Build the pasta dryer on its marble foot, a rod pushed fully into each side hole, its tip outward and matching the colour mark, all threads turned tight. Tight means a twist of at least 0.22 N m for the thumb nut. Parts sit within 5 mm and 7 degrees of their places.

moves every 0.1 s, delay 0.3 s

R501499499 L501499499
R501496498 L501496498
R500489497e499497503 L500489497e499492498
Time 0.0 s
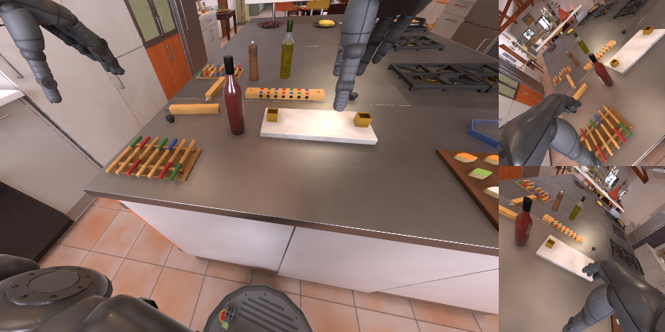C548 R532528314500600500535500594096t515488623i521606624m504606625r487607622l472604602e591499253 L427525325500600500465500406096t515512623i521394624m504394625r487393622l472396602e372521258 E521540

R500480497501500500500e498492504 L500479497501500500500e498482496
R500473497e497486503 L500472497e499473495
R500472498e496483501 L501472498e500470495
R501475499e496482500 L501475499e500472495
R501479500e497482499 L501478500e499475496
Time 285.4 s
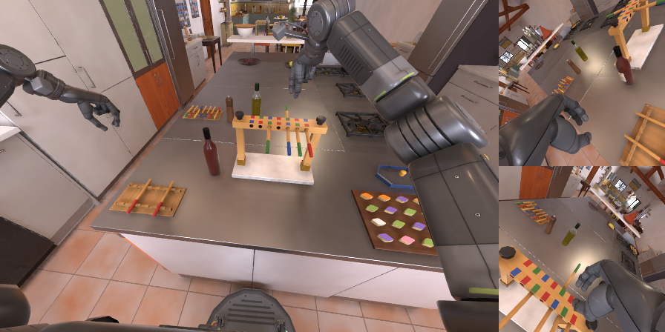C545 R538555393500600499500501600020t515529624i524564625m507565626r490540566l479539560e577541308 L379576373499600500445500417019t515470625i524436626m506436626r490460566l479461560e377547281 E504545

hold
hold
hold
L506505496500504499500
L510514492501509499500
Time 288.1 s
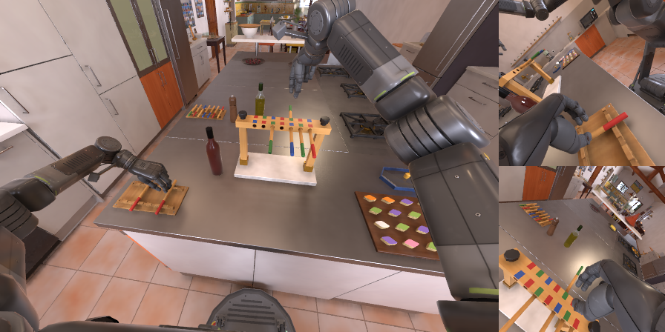C545 R538555393500600499500501600020t515529624i524564625m507565626r490540566l479539560e577540308 L412633349519598498403519512019t515470625i524436626m506436626r490460566l479461560e380572283 E504545

L501498499
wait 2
L502510498
L503521498499501500500
L503525498
L502520499
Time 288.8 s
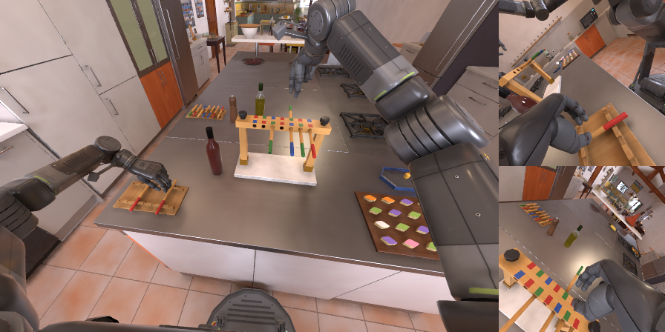C545 R538555393500600499500501600020t515529624i524564625m507565626r490540566l479539560e577540308 L412633349519598498403519512019t515470625i524436626m506436626r490460566l479461560e380572283 E504545

L501512499
L501505499
hold
hold
hold
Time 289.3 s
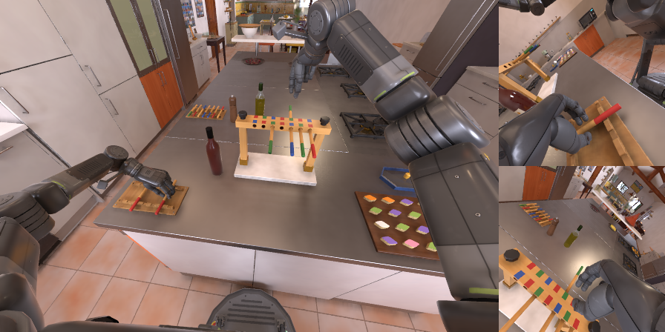C545 R538555393500600499500501600020t515529624i524564625m507565626r490540566l479539560e577540308 L413643349519598497403519513019t515470625i524436626m506436626r490460566l479461560e383576285 E504545

Lt500494500i500506500m500506500
hold
Lt500494500i500506500m500506500
Lt500494500i500506500m500506500
Lt500496499i500503499m500502499
Lt500491496i499504498m500504497r500500498l500499498
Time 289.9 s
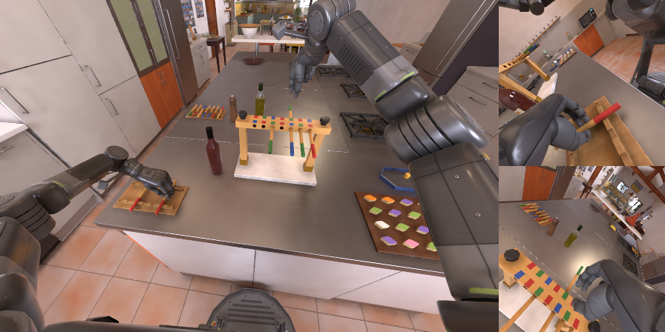C545 R538555393500600499500501600020t515529624i524564625m507565626r490540566l479539560e577540308 L413643349519598497403519513010t515466625i524441626m506441626r490460566l479461560e383577285 E504545

Lt501485494i498506497m499506496r500500497l500500497
hold
Lr500500497l501500497
Li499507498r500500497
Lr500500497l501499498
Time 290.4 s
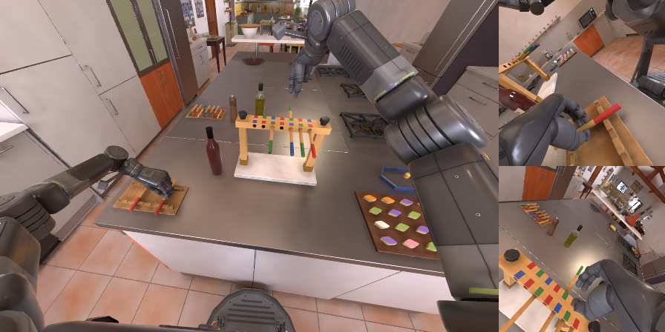C545 R538555393500600499500501600020t515529624i524564625m507565626r490540566l479539560e577540308 L413643349519598497403519513007t515464624i523442626m506442625r490460564l479461557e383577285 E504545

Lr500500497l500500498
hold
R501497498 L501498499r500499497l500500498
R501487498 L501493499
R501475498 L502485499
R501468498 L504472499r499499499l500499499
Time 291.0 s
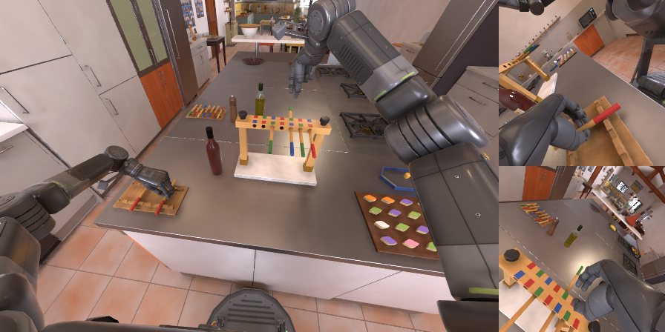C545 R538555393500600499500501600020t515529624i524564625m507565626r490540566l479539560e577540308 L413643349519598497403519513007t515464624i524442626m506442625r491460559l479461553e383577285 E504545

R501470498 L508460499
R501480498 L517449500e492479497
L525442502r500499499l500499499e494477498
L532438503e498480503
L534438503e501482505
